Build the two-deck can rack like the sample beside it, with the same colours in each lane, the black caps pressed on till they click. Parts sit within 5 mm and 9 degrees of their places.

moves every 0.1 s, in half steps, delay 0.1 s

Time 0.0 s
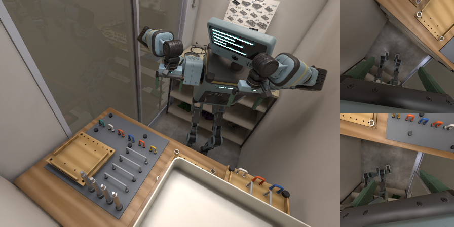C544 R512625423501600501400500509110e479585491 L596618388499600501400499509110e670582402

hold
R500494500e493504496 L500494500e497506494
R500482500e485506490 L499482501e495510486
R499466501e483494488 L500466503e492504483
R500454503e487478490 L500452503497500500500e488492487
R501444501497500500500e493466493 L501442501e485482493
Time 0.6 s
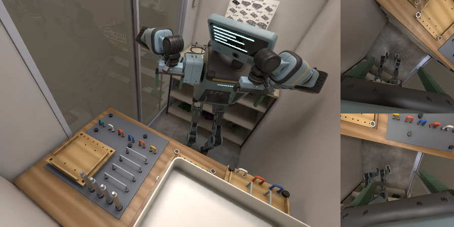C544 R511619423501600501400500509110e477585489 L596612388499600500400499508110e669583400

R501446501e496462496 L500446500e487476498
R500452500e499460499 L500452500e490472501
R500460500e499460499 L500460500e493472501
R500460500e500456500 L500460500e494472503
R500462500e500456500 L500462500e494472503
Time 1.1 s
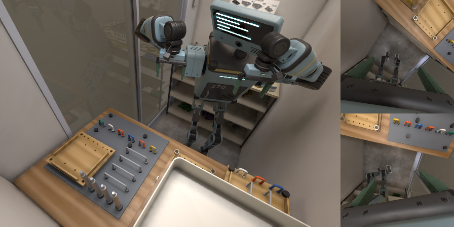C544 R512606423500600499400500509110e476575488 L596599388499600500400499508110e666577399

R500468497e499456499 L500468500e494476503
R500480497503500500500e497464497 L499482496e497484500
R500496497 L499498496503502500500e497500497
L500508497
hold
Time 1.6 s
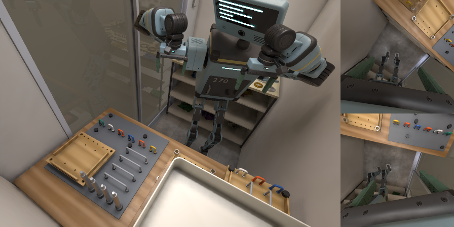C544 R512601423500600501400500509110e475565488 L596594388499600501400499509110e665572399

hold
hold
L502474490500496506500e510476510
L503448477501492513500e521452522
L506424469504488521500e526438530
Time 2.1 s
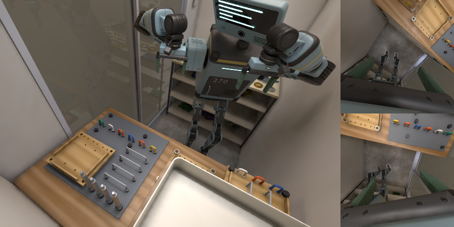C544 R512601423500600501400500509110e475566488 L596591386496600501400496507110e665571400

R500500500 L508412465505486526500e522434537
L512402461504484530500e519442534
L514400459502484531500e508460526
L515404461504484530500e495472518
L516408462502486528500
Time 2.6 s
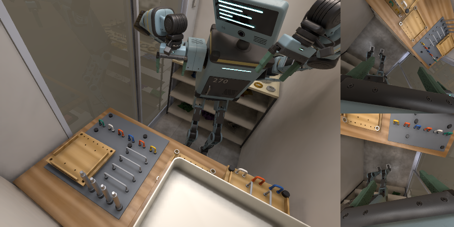C544 R512601423500600501400500509110e475566487 L599567376472596503404472493110e670556408

L515424469502488523500
L512446478502490517500
L506470489
L502490496500498503500
hold
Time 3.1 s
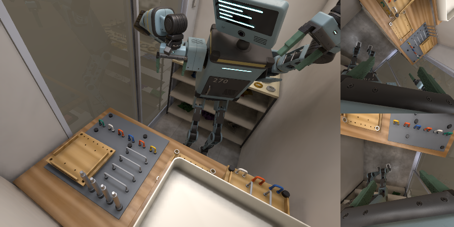C544 R512601423500600501400500509110e475566487 L602552370457590502411458484110e666552412

hold
B501500500
B507496500
B519490500
L494502494500500500500 B532484500
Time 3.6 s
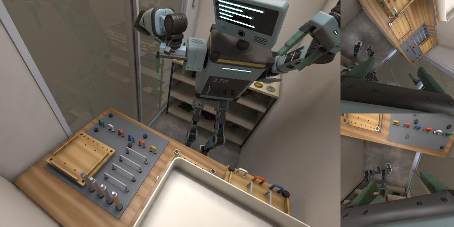C544 R511600422500600500400500509110e475566487 L602552369457590501411458484110e666552411

B543478500
B550474500
B553473500
B552474500
B547477500
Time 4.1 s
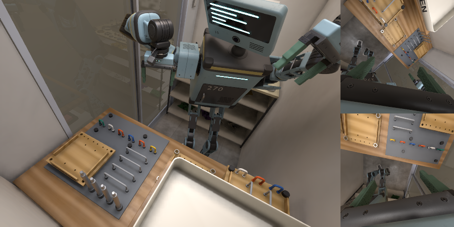C544 R496601397500600501400500509110e461566465 L586552344457590502411458484110e653552390

B537481500
L504498504 B526487500
B512494500
hold
hold
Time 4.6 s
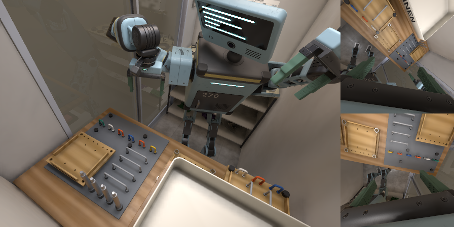C544 R486601382501600501400501509110e451566448 L577552329457590502411458484110e642552373

hold
hold
hold
hold
hold
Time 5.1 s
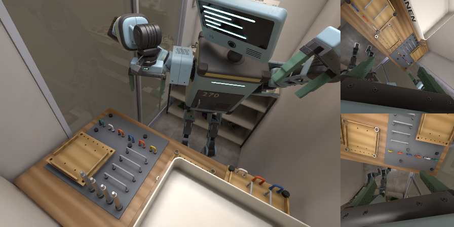C544 R487601384500600501400500509110e451566449 L578552330457590502411458484110e642552373

hold
hold
hold
hold
R499500501500502500500
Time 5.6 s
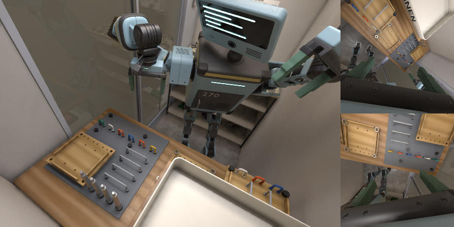C544 R487601384500600501400500509110e451566449 L578552331457590502411458484110e642552373

R494502500500506500500
R490504501499510499500
R487506501497512497500e497508511
R484508501497514497500e497506514
R482508501499518499500e495508513
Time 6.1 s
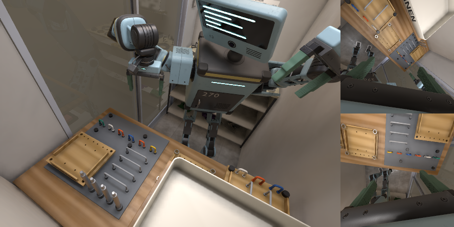C544 R485602384502600499401502517110e450567450 L578552331457590502411458484110e642552373

R479512501499522496500e494514514
R476514501499524496500e493518515
R474516502499526496500e493520515
R474518502497528494500e493522518
R473522501499530493500e493522518
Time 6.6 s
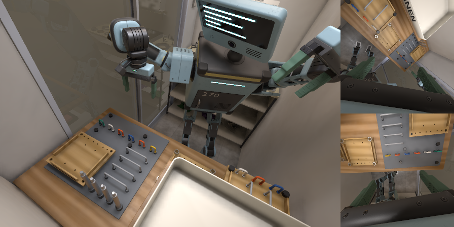C544 R479605384505600498408506538110e449571454 L578552331457590502411458484110e642552373

R473524501499532493500e491526517
R472528499499534493500e490530515
R473532498500534492500e490532513
R476534498502536490500
R477536497502536490500
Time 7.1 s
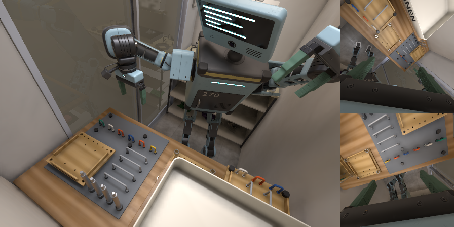C544 R472613384512599495424512564110e446579458 L578552331457590502411458484110e642552373

R482538495503536492500e490538504
R485542493503536492500e490542501
R487546490504534490500e490540498
R490546487504534490500e492538494
R495546486506534492500e492538491
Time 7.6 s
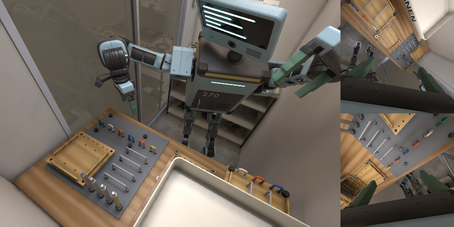C544 R468624382518598493450516585110e443589459 L578552331457590502411458484110e642552373

R500546483507532490500e493536487
R503544480506532492500e493536484
R506546480507530493500e495532480
R509542478507528496500e493528476
R513544476510528496500e495526474
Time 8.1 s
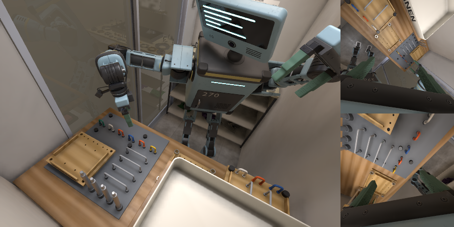C544 R468636377523597493479512597110e442598456 L578552331457590502411458484110e642552373

R515538475509526497500e496520470
R516538476510524499500
R516536476508524500500
R516532476508524503500
R515530478507522504500e498512469
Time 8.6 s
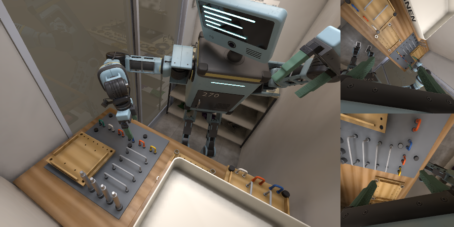C544 R472646371523597496503504600110e441604448 L578552331457590502411458484110e642552373

R515526478507520504500e499504470
R512522478506520506500e501490472 Le503498500
R509522480507520507500e499488473
R506520480505522509500e501488472
R506516480504522510500e502488473
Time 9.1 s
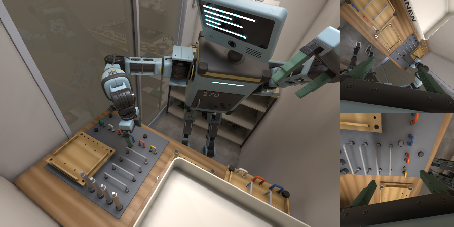C544 R476652365518598498521498598110e441605440 L578552331457590502411458484110e643552373

R503516486504518510500e502490476
R502512487504516510500e503490477
R500510489503514509500e502488482
R499508490503512509500e503488483
R497508491503512509500e502488484
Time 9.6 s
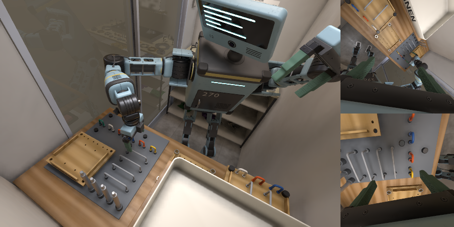C544 R476656361509600499536497593110e442602434 L578552331457590502411458484110e642551373

R496506493501512507500e502486487
R496504493500510506500
R496502496500508506500
R496502496500508506500
R497502497500506506500
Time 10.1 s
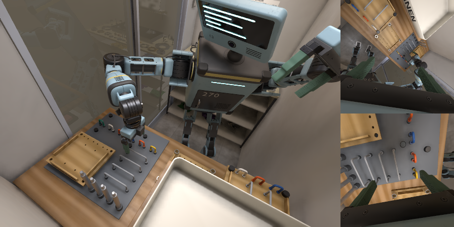C544 R475657360502600500545499589110e443600431 L578552331457590502411458484110e642552373

R497500497e499490496
hold
hold
hold
hold
R500512500500502500486
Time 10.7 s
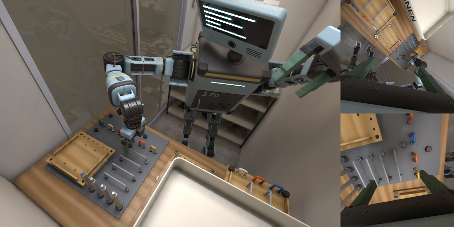C544 R475657359500600500547500588110e443598430 L578552331457590502411458484110e642552373

R501524501500502500468
R501534501
R501538501500500500470
R500540500
R501538501501500501477
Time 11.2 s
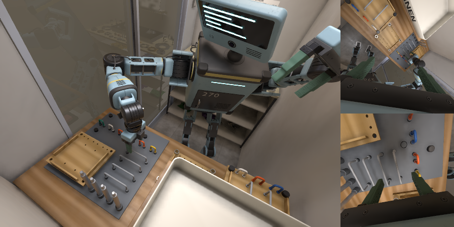C544 R475664359500600500548500588064e443600429 L578552331457590502411458484110e642552373

R501538501
R501538499500500500481
R500538500
R500536500500500500493
R501532501
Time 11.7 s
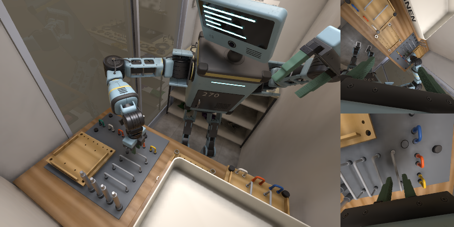C544 R475674359500600501548499588026e444602427 L578552331457590502411458484110e642552373

R501528501500500500496
R500524500
R499522499
hold
R500504500
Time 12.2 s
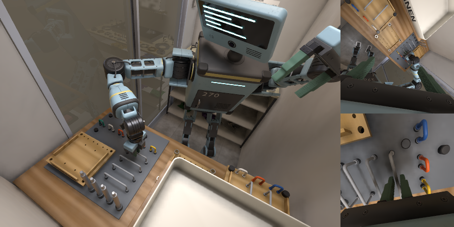C544 R475682360500600501548499588016e444604426 L578552331457590502411458484110e642552373

hold
R501500501500500500484
hold
hold
hold
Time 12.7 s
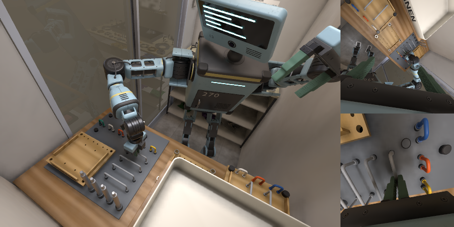C544 R476682360500600501548499588006e444604426 L578552331457590502411458484110e642552373

R500486500500498500500
R501460499
R517448492500490500500e502480496
R537456484500476500500e509478472
R554474476500466500500
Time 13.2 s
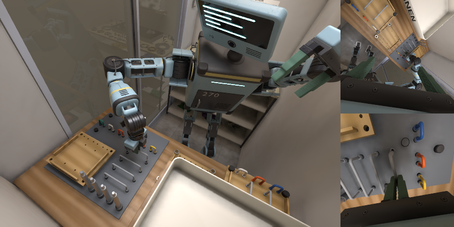C544 R478674359500600500543500590006e444602426 L578552331457590502411458484110e642551373

R559490474500464500500
R560496473500464500500
R560500473500462500500
R560502473500462500500
R560500473500464500500
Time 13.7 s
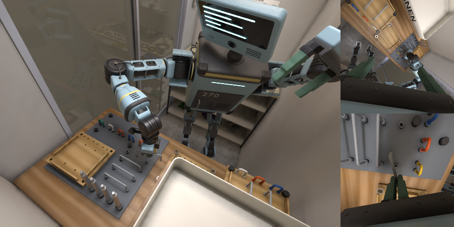C544 R494672352499600501510499600006e449599413 L578552331457590502411458484110e642552373

R560500473500464500500e531490446
R559500474500462500500e531486451
R559500474499462499500
R560498473499462499500
R560504476501464499500
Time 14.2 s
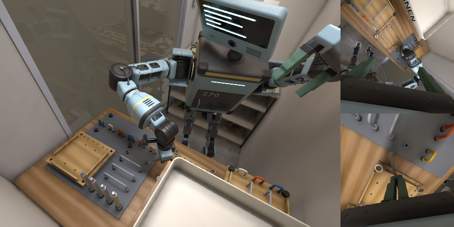C544 R510672345500600500475500597006e457596400 L578552331457590501411458484110e643551373

R559498472500464500500
R560498473500462500500
R560500473500462500500
R560500473500464500500e545498457
R559500474500464500500e548494460
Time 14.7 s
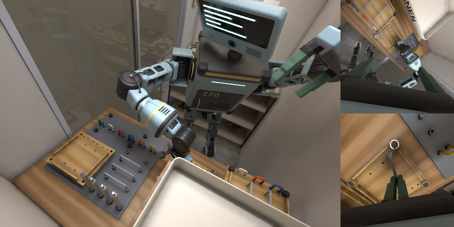C544 R526672338500600501443499582006e468597387 L578552331457590502411458484110e643551373

R559500474500462500500
R560498473499462499500
R557508476500464500500
R551512476500468500500
R539526482500476500500
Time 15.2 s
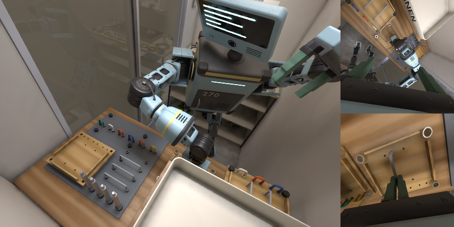C544 R541673331499600501419499559006e481597377 L578552331457590502411458484110e643551373

R521540491499486499500
R509538497
hold
hold
hold
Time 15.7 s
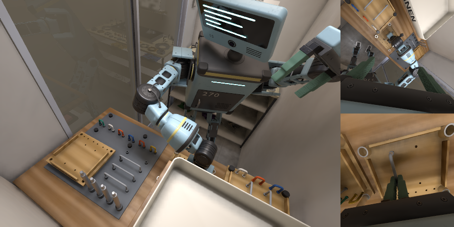C544 R546680330500600500414500551006e486602374 L578552331457590502411458484110e643551373

R500500500
R499502499501500501500
R497506500
R499508501
R500508500
R500508500
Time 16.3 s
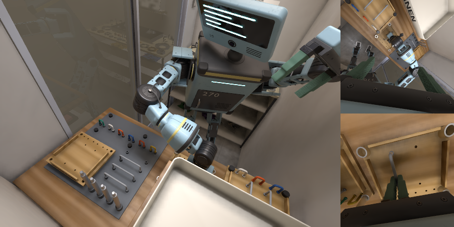C544 R545681330499600501414499551006e486602373 L578552331457590502411458484110e643551373

R500506500
R500506500
R499508499
R499512499
R499516499501500501500
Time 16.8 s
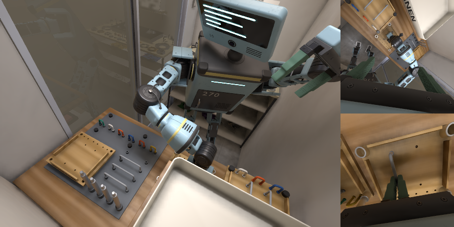C544 R545682330499600500414499551006e487603373 L578552331457590502411458484110e643551373

R499520499
hold
R499502499
hold
hold
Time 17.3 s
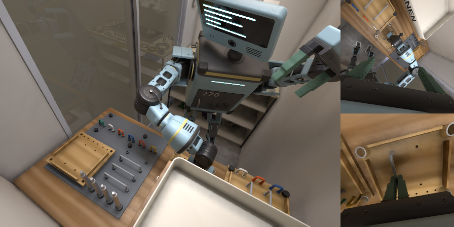C544 R546682330499600501414498551006e487603373 L578552331457590502411458484110e643551373

hold
hold
hold
R499500501
R499504501
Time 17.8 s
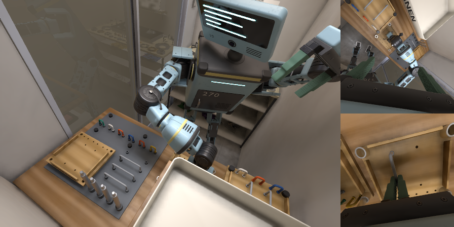C544 R545682329499600501414498551006e487603373 L578552331457590502411458484110e643551373

R500508503499500499500
R500510503
R499510501
hold
hold
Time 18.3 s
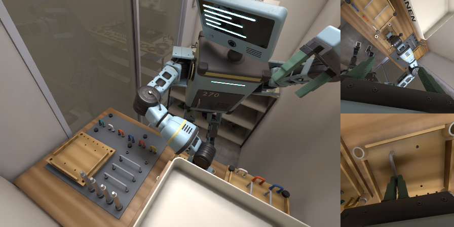C544 R545684330500600500414499551006e487604373 L578552331457590502411458484110e643551373

hold
R500500500499500501512
hold
R500500500500500500500
hold
R499492501
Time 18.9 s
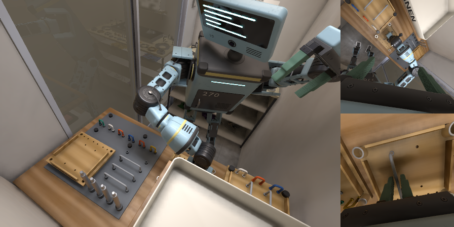C544 R545684330499600500414499551018e487604373 L578552331457590502411458484110e643551373

R499468501
R491448503500506500500
R472448508500518500500
R450462512500528500500
R440480516500534500500
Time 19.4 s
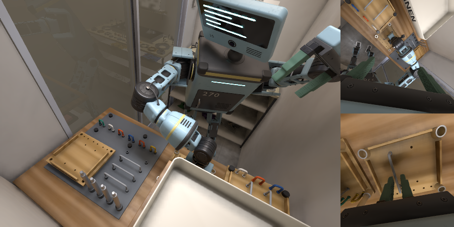C544 R542676331499600500417499556018e483600375 L578552331457590502411458484110e643551373

R436492517500536500503
R435496516500538500500e454490536
R435496516500538500500
R436496517501536499500
R435496518501536499500
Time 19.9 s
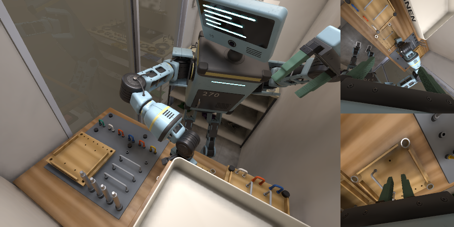C544 R526672335499600500441500580021e470597385 L578552331457590502411458484110e643551373

R435496516500538500500
R435496516500538500500
R436496517500538500500
R436496517500536500500e468496542
R436496517500536500500e471494542
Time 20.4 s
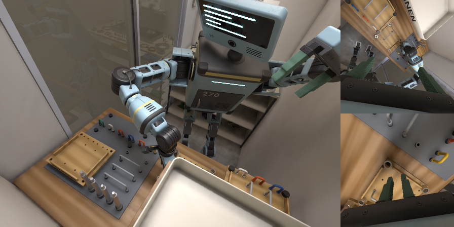C544 R508671339500600500472500596021e459598396 L578552331457590502411458484110e643551373

R435496516500538500500
R435496516501538501500
R436496517500536500500
R436496517500536500500
R436496517500536500503
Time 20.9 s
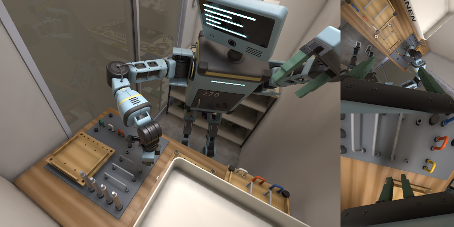C544 R491670343500600500506500600021e452598407 L578552331457590502411458484110e643551373

R435496516500538500500
R436498517500536500500
R437500516500534500500
R447510514500530500500
R467528509500520500500
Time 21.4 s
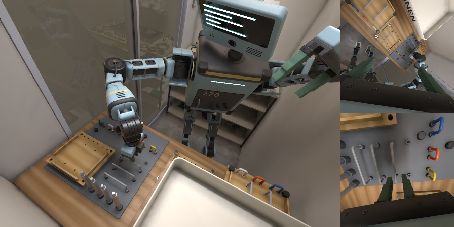C544 R474669347501600500539500592024e447600418 L578552331457590502411458484110e643551373

R484536504501510501500
R496522498
hold
R500500500
hold
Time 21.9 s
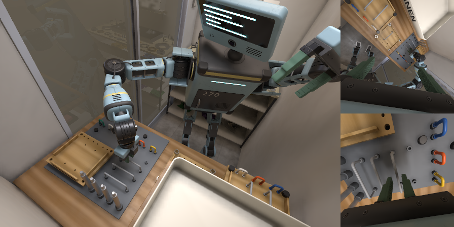C544 R469675348500600501548499588024e446602419 L578552331457590502411458484110e643551373

R500504500500500500497e500494500
R501518499e502496496
R501528499500500500495
R500532500
R500528500
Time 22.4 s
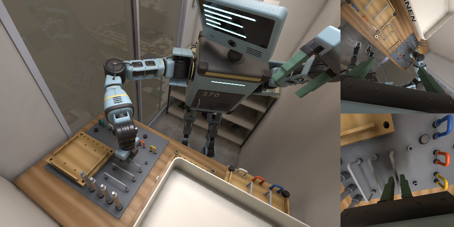C544 R469679348500600501548499588016e446602418 L578552331457590502411458484110e643551373

R501516501
R500504500
hold
R500500500500500500484
hold
hold
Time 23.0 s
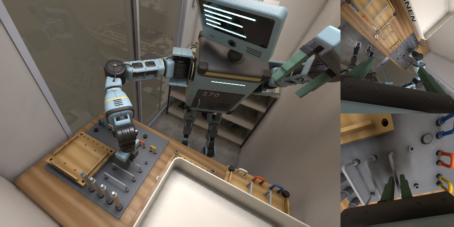C544 R469682348500600501548499588009e447603418 L578552331457590502411458484110e643551373

hold
R500492500
R503468500500498500500
R511450497500492500500 L500500500
R528454495500480500500
